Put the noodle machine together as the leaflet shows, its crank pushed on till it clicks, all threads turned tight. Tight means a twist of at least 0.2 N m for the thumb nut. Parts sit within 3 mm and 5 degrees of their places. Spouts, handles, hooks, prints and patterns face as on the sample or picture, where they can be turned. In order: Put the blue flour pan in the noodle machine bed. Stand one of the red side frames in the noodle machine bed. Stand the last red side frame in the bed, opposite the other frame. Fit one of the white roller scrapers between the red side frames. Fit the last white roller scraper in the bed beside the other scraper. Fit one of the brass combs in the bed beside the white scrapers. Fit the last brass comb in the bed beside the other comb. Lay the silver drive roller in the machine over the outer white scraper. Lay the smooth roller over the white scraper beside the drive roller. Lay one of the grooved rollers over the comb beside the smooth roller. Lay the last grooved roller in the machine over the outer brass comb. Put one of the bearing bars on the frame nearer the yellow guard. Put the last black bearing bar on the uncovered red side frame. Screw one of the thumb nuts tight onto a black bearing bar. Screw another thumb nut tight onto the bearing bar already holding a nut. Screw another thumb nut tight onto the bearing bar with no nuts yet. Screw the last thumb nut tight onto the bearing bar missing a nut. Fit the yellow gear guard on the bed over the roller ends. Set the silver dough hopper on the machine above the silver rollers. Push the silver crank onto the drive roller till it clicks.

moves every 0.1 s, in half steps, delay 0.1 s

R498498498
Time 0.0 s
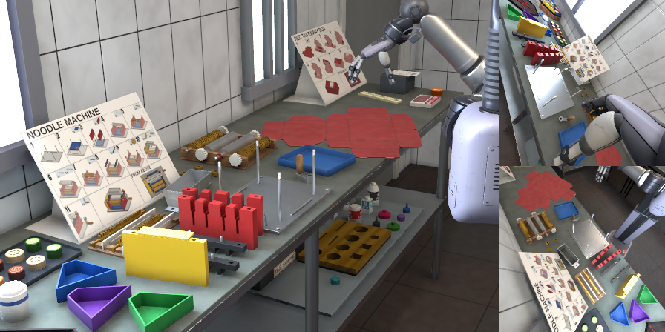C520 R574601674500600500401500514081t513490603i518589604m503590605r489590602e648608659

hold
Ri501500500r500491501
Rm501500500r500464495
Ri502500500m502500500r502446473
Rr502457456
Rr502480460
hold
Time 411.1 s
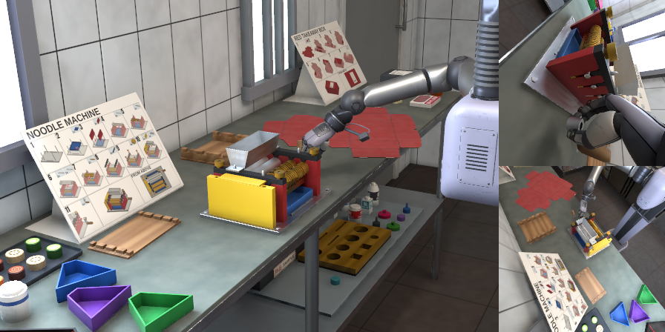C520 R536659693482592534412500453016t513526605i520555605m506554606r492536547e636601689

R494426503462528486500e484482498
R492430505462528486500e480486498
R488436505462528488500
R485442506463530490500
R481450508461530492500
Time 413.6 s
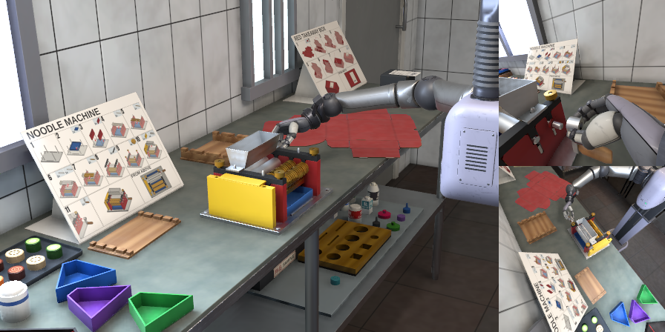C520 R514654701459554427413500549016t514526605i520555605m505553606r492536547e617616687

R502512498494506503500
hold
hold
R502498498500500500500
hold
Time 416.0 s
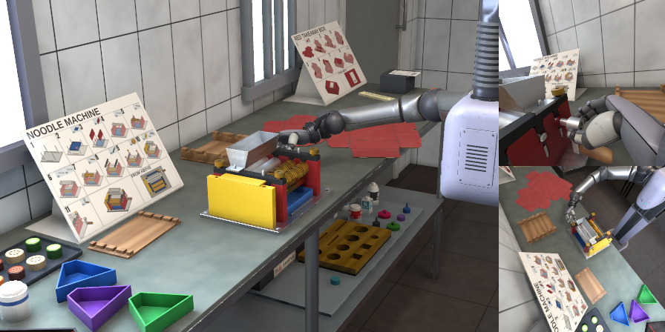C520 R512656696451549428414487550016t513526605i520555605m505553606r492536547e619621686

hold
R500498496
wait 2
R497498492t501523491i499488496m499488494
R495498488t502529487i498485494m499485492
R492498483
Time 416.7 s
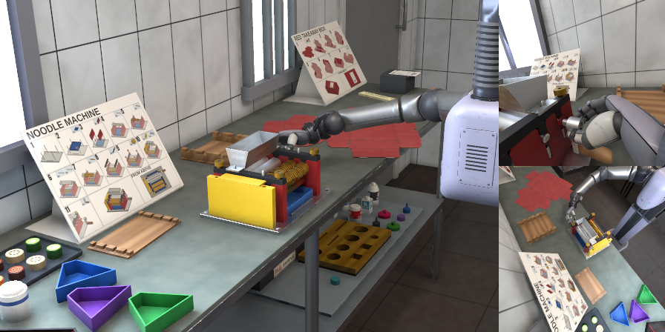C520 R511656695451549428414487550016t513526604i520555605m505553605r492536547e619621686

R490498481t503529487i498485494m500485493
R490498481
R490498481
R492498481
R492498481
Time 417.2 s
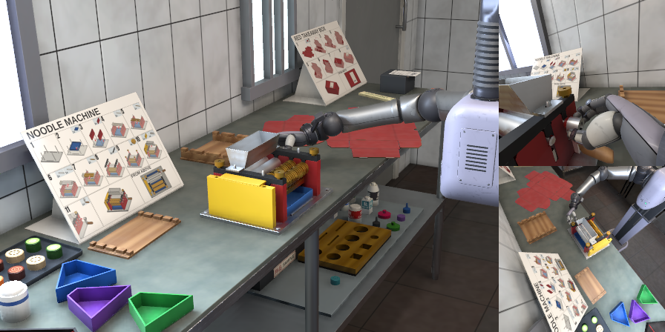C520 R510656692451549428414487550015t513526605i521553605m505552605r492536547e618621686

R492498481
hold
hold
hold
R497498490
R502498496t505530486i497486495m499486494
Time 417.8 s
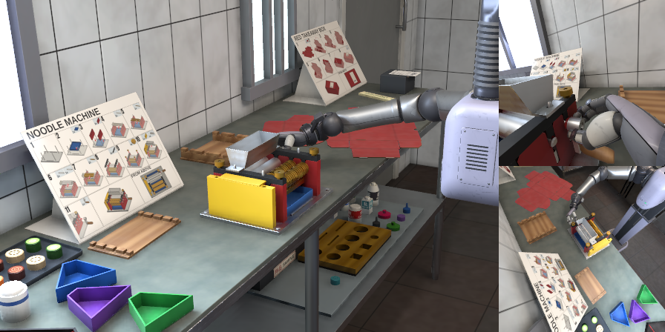C520 R509656692450549429415487551014t512526604i521553604m505552605r492536547e618621686

R504498500
R506498503
R504500504
R504500504
hold
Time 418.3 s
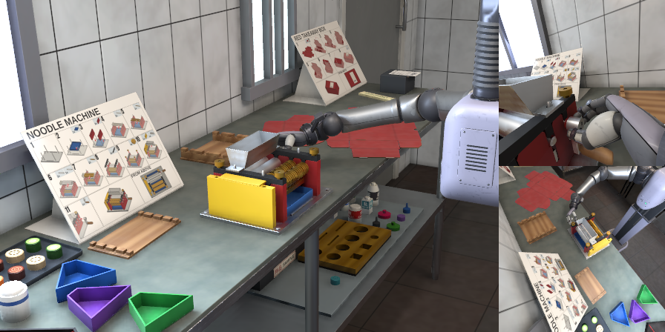C520 R510656692451549428414487549014t514526604i520554605m505552605r492536547e618621686

hold
hold
hold
Rt501515495i499492498m500493497
Rt499500500i500499500m500499500
Rt500498500i500501500m500501500
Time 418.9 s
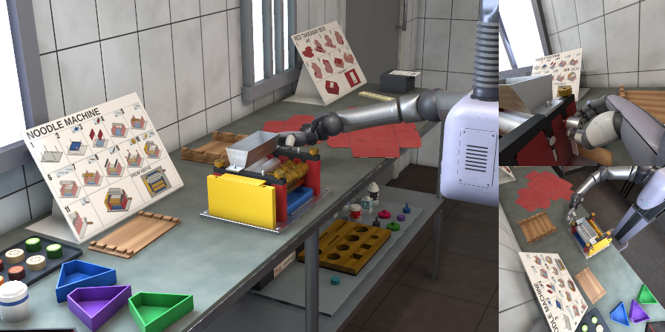C520 R510656692451549428414487549015t515526604i520555605m505552606r492536547e618621686

R502498500t500498500i500502500m500502500
Rt500497499i500503499m500503499
Rt499493500i500507500m500508500r500499502
Rm500506500r500499504
Rt499496500i500502500r500499505
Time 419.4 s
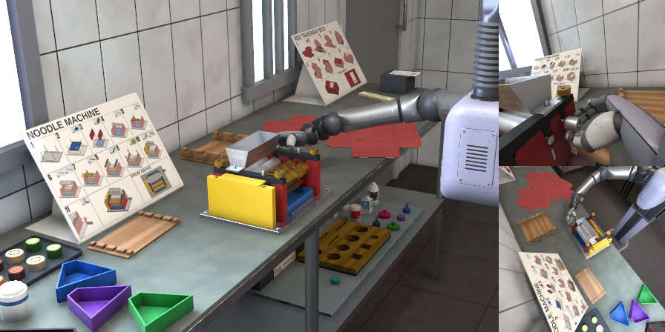C520 R510656693451549428414487550027t514520604i520561605m505559606r492535548e619621686

Rt499499500i500498500r500499505
Ri500498500m501500500r500499504
R507492505r500499503
R514484519r500500502
R526472533
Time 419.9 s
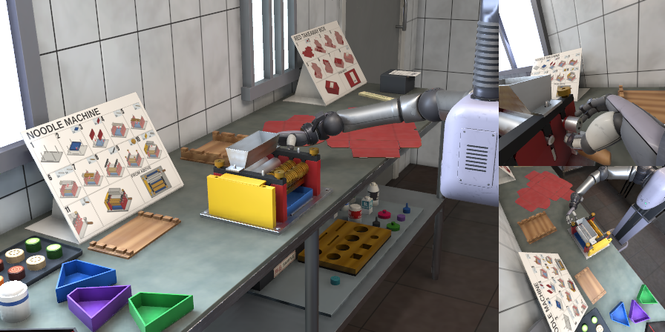C520 R511655694451549428414487550031t513518605i520561605m506561606r492534555e619621687

R531460543r500500501
R530440539
R521416526
R511396513
R504384502
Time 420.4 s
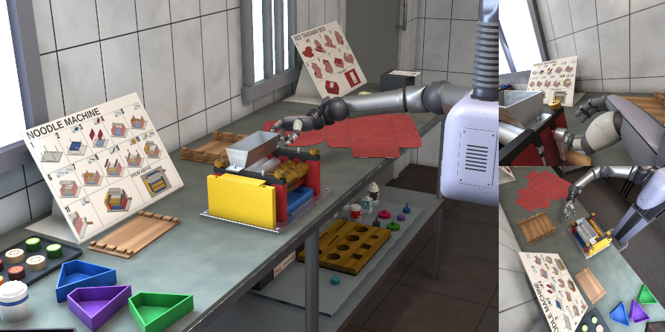C520 R515645700451549428414487550031t513518605i520561605m506561606r492534555e622617688

R502390498e511456505
R500406498
R500432498
R500460498
hold
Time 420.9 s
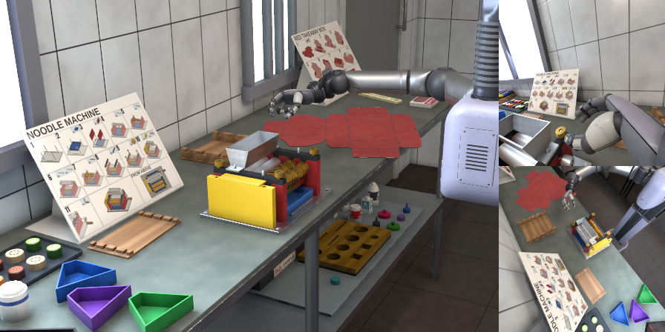C520 R516627701451549428414487550031t513518605i520561605m506561606r492534555e624608689

hold
hold
hold
hold
hold
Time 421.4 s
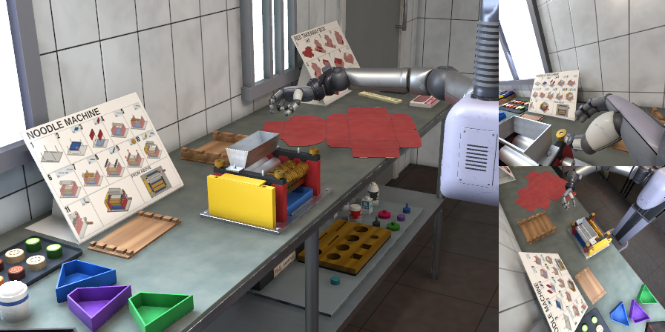C520 R516626701451549428414487550031t513518605i520561605m506561606r492534555e624607689

hold
hold
hold
hold
hold
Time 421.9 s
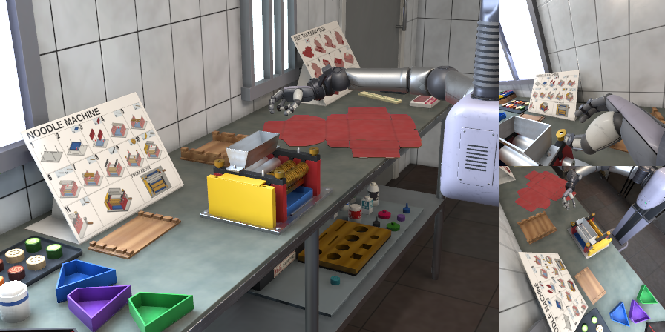C520 R516626701451549428414487550031t513518605i520561605m506561606r492534555e624607689

done
